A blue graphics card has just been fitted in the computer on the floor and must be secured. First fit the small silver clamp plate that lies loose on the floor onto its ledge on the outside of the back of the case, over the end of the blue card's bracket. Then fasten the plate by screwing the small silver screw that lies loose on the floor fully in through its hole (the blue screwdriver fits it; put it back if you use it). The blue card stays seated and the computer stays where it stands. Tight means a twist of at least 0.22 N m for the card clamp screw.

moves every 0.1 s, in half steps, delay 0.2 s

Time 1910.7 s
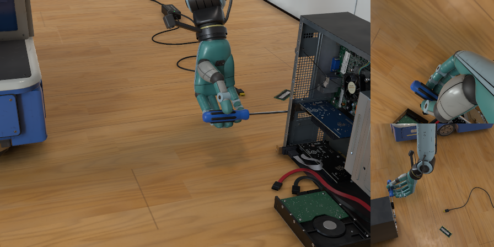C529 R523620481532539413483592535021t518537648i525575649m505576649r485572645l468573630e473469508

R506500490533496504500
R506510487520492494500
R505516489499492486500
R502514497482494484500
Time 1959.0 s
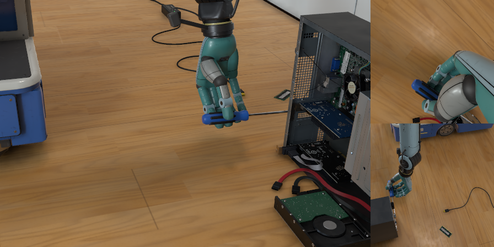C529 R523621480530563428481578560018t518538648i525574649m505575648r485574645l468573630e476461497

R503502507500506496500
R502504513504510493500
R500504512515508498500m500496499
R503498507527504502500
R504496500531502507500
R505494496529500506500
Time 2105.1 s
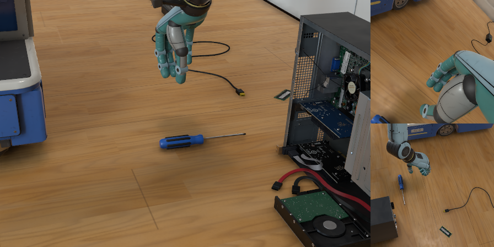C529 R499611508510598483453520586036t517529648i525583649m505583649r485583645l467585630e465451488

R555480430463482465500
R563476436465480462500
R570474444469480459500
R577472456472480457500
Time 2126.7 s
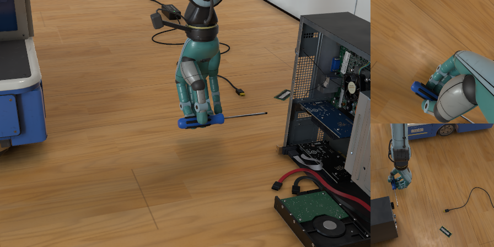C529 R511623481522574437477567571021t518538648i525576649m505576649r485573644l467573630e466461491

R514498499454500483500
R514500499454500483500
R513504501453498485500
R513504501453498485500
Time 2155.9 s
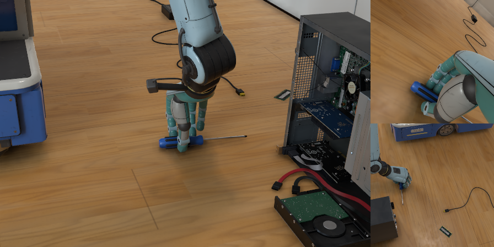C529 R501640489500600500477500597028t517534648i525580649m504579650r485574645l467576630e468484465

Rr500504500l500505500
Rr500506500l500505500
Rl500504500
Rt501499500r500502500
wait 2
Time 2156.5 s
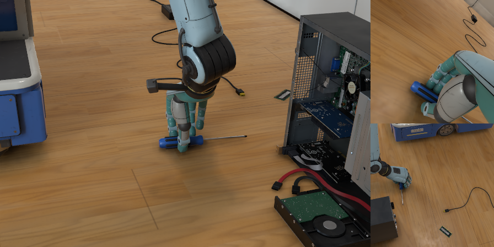C529 R501640489500600500477500597029t518533648i525579649m504579650r485580645l467582630e468484465

R500502500
hold
hold
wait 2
Rm501499499r500498500l500499500
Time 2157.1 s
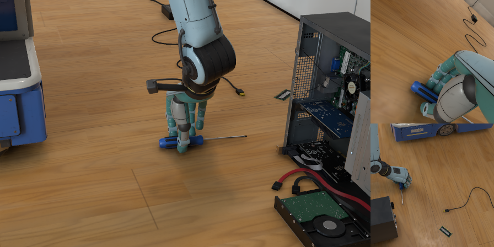C529 R501641489500600500477500597027t518533647i525578649m505578649r485578645l467581630e468484465

R500498500t500504499i500498499m501497499
Rt500501500i500499500m500498500
Rt500502500m500499500l500499500
Rt501509498i500496499m500498499r500496500l500495500
Rt501518495i500491497m500496498r500500499l500499500
Rt501515496i500492498r500496500l500496500
Rt501512497m500496499
Rt501510498i499493499
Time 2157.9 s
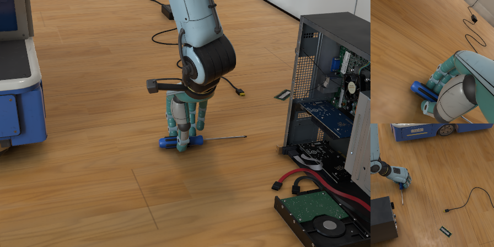C529 R501641489500600500477500597022t518537647i525577648m505577648r485576644l467578630e468484465

Rt501508498i499494499
Rt500506498i500496499m500498499
Rt500504499i500497499m500499500
Rt500502500i500498500
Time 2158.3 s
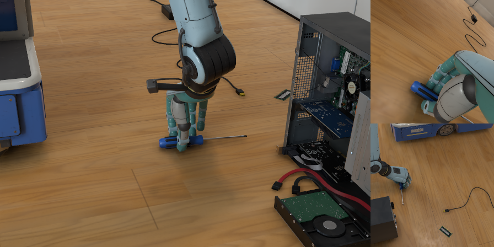C529 R501640489500600500477500597022t518537647i525577649m505577649r485573645l467575630e468484465

Rt500501500i500499500
Rt500501500m500499500
Rt500504499i500497499
Rt501510497i500494498m500497498
Rt501513496i500493498m500496498
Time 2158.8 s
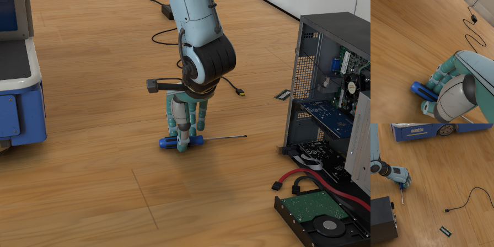C529 R501640489500600500477500597024t518535648i525577649m504577649r485573645l467575630e468484465

Rt501513496
Rt501515496i499492498m501496499
Rt501516495i499491497
Rt501517495i499490497m500494498r500499500l500499500
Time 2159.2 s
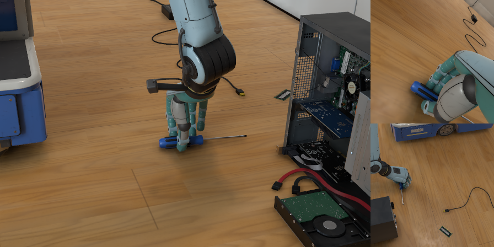C529 R501640489500600500477500597022t518537647i525576649m504577648r485573645l467575630e468484465

Rr500498500l500498500
hold
hold
Rt501518495i500489497r500497499
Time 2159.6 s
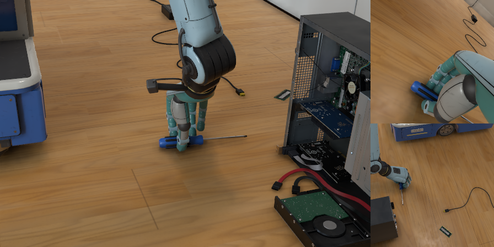C529 R501640489500600500477500597021t518537647i524576649m504576648r485572645l467574630e468484465

hold
hold
Rt501519494
hold
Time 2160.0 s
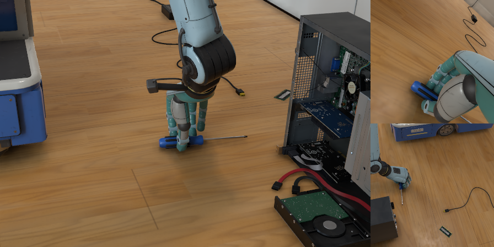C529 R501640489500600500477500597021t518537647i524576649m504576648r485571645l467574630e468484465

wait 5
R500492500
R500484500
R500472500
R500464500
R500460500
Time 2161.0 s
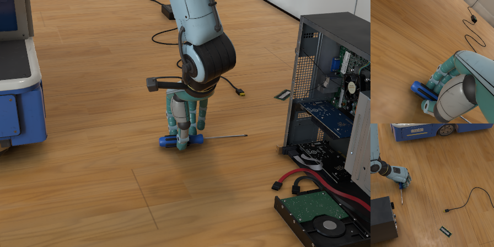C529 R501639489500600500477500597021t518537647i525576649m504576648r485571645l467574630e469482465

R503462499
R500474500
hold
hold
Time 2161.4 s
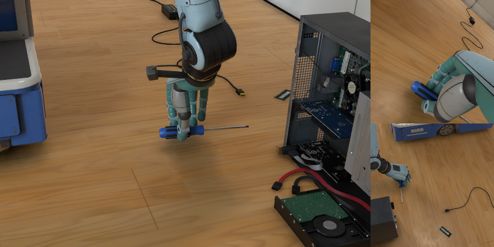C529 R501633489501600500477500597021t518537647i525576649m504576648r485571645l467574630e470476465

hold
hold
R511488493489492498500
R522478488477486495500
R532468482468482492500
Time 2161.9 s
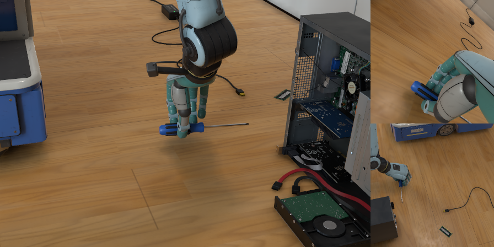C529 R501633489500600500477500597021t518537647i525576649m504576648r485571645l467574630e471475465

R533466481461482490500
R528470485460486489500
R523476489457490490500
R518482494455494489500t500519494m501496499
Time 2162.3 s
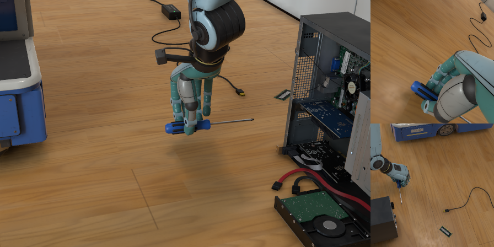C529 R506629486505599484469517594021t518537647i525576649m504576648r485571645l467573630e474466471

R514486497453496488500
R514486497455498486500
R513486498455500486500
R513488498457500485500
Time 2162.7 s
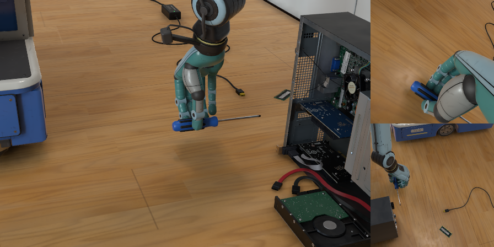C529 R508626484510593465467537587021t518537647i525576649m505576648r485571645l467573630e475461478

R513490501459500486500
R512492500462500486500
R512492500459500486500
R513494498457500485500
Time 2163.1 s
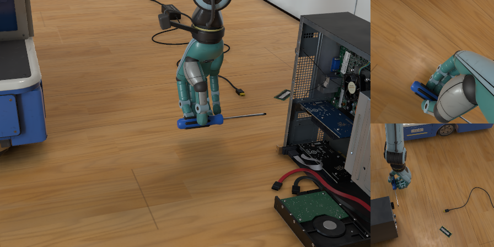C529 R511623482517580443471560575021t518537647i525576649m505576649r485571645l467573630e477457490

R514494499456500484500
R514496499456498484500
R514498499454498483500
R515502502454498483500
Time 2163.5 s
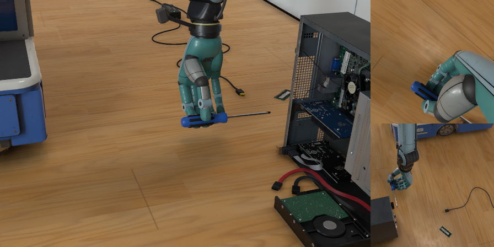C529 R513622481522565427475576560021t518537647i525576649m505576649r485571645l467573630e472462499

R514504504454500483500
R514506504454500483500
R512506503453500485500
R513508501453498485500
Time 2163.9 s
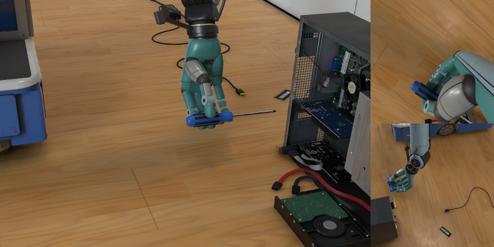C529 R515622480526547416481588543021t518537647i525576649m505576649r485571645l467573630e467469505

R513508501455498486500
R516508501461498488500
R522506502471500489500
R524504503
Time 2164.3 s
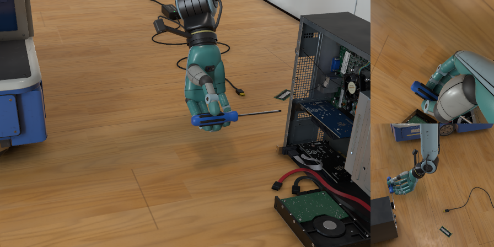C529 R518622480529521407488598518021t518537647i525576649m505576649r485571645l467573630e460486512

R518502502
hold
hold
R500500500498498499500
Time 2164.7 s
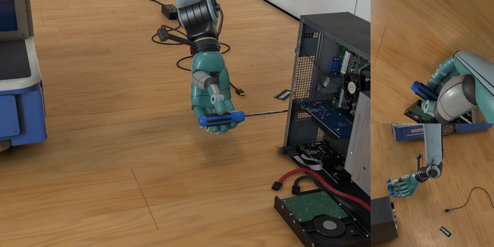C529 R521622480529511405492599509021t518537647i525576649m505576649r485571645l467573630e457493513

hold
hold
hold
R504502500497500501500
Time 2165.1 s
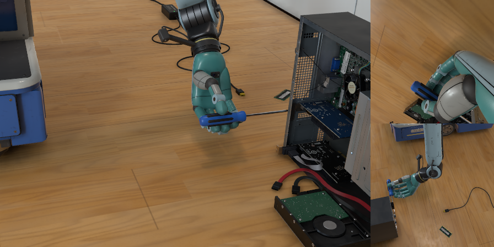C529 R521622480530510405492599508021t518537647i525576649m505576649r485571645l467573630e457493513

R506502501496502500500
R506502501
R504500500497500498500
hold
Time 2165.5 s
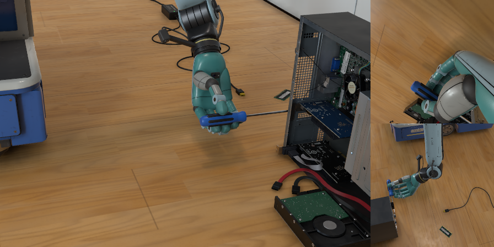C529 R522622480530509405492599507021t518537647i525576649m505576649r485571645l467573630e456496513

R502500501
hold
hold
R504500500
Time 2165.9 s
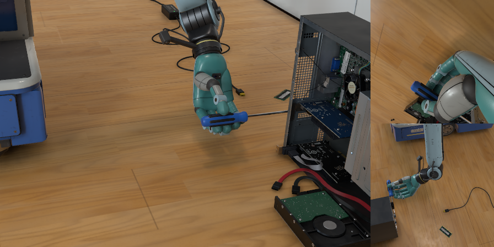C529 R522622480530508405493600506021t518537647i525576649m505576649r485571645l467573630e456496513

R506500499
R506500499
R503500499
hold
hold
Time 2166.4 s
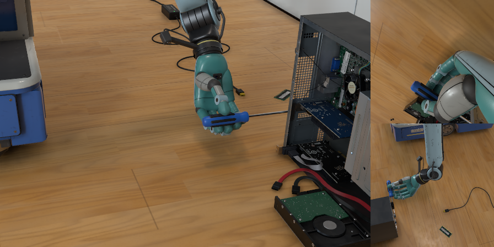C529 R523622480530508405493600506021t518537647i525576649m505576649r485571645l467573630e456497513

hold
hold
hold
R498500499
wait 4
R505498503
R510498504
hold
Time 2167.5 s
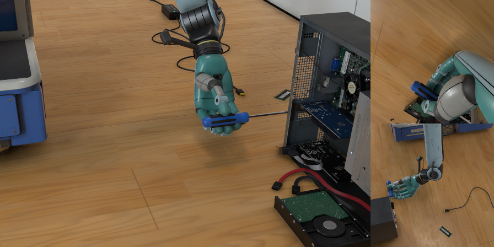C529 R523622480530508405493600506021t518537647i525576649m505576649r485571645l467573630e456497513

hold
hold
hold
R506496494500496500500
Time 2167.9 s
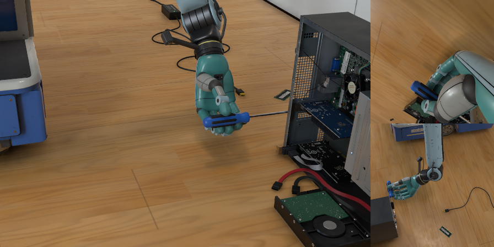C529 R523623480530508405493600506021t519537647i525576649m505576649r485571645l467573630e456498513

R507494488502490501500
R507492488511490505500e515454488
R506490494522494506500e524438484
R504492512523508505500
R502496527515520502500
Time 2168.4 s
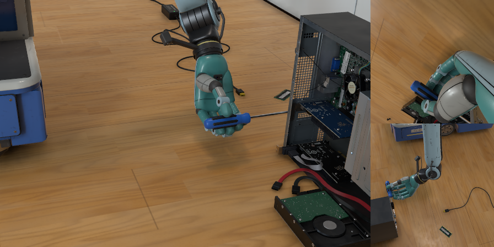C529 R524622479534512407490599509021t519538647i525576649m505576649r485571645l467573630e457493511

R501500529499520497500
R504502521485514493500
R504504512475508491500
R504504505472502492500
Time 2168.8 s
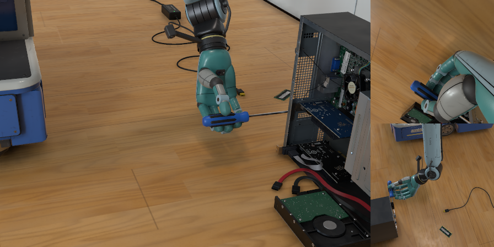C529 R523623482526515405491599514021t519538647i525576649m505576649r485571645l467573630e458494512

R505502496478494494500
R505498489486488496500
hold
Rt499519494i500489497m500496500
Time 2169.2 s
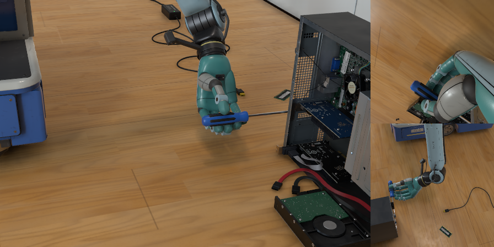C529 R523623482527503404494600502021t519538647i525576649m505576649r485571645l467573630e452505513

R506496499
hold
R504498500
hold
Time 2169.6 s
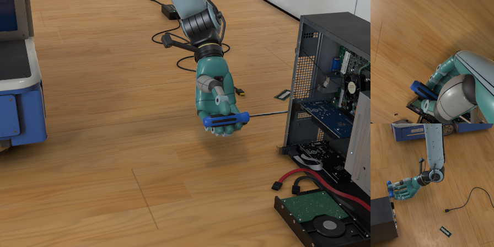C529 R523623481529502404494600500021t519538647i525576649m505576650r485571645l467573630e452504513

hold
R504500509502504497500
R502502515503508495500
R502500515511508497500
R504496509521506501500
R505492503527502505500
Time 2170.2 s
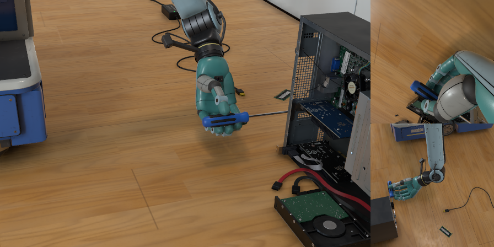C529 R523623482527502404496600501021t519538647i525576649m505576650r485571645l467573630e452505513

R506490499528500508500
R506484487520490510500
R507482476510482511500t498518494m500495498
R507484476496482507500
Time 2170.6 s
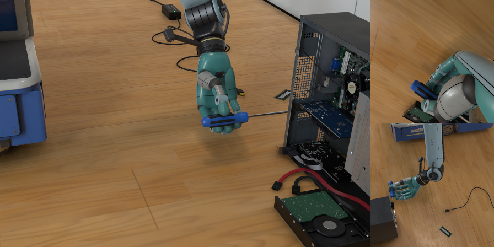C529 R523623482527516405492599514021t519538647i525576649m505576650r485571645l467573630e457494512

R507492485483488501500
R505500496475494494500
R503504502473498490500
R504506509479504489500
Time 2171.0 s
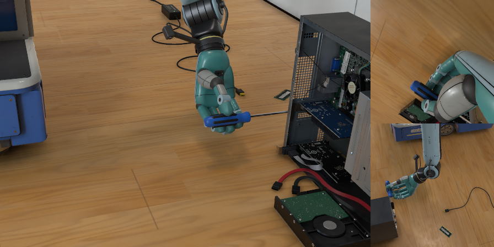C529 R524621479533512407489599509020t518538647i525576649m505576650r485571645l467573630e458493511

R503506514487508490500
R502504515495508492500
hold
R503498507499502497500
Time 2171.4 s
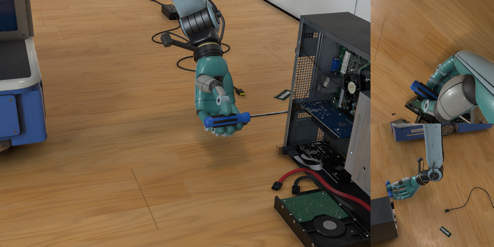C529 R523622480531502405494600500020t518538647i525576649m505576650r485571645l467573630e453502513

hold
hold
hold
R506490499500498504500
R505484496499496509500
